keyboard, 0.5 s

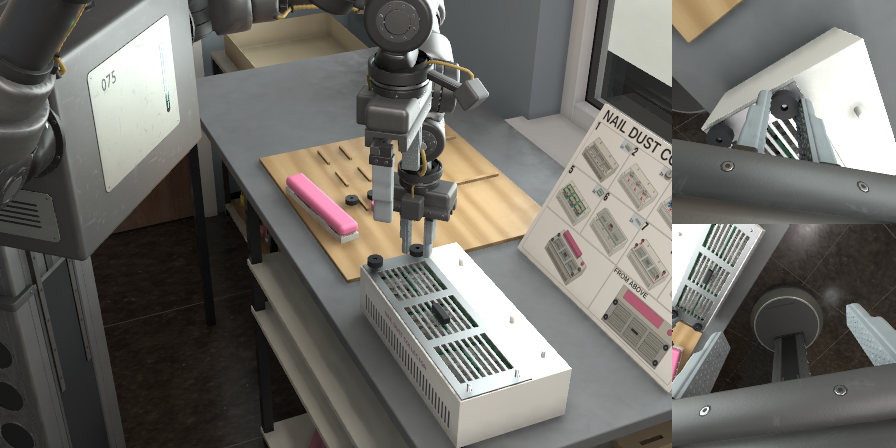R 63 553 942, 0 100 0, -31 0 -95, 110. L 120 875 1287, 0 100 -1, 93 0 -37, 25. Base. Camera 988, -1 54 84, 100 1 0

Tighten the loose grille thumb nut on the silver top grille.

L> e57 x12
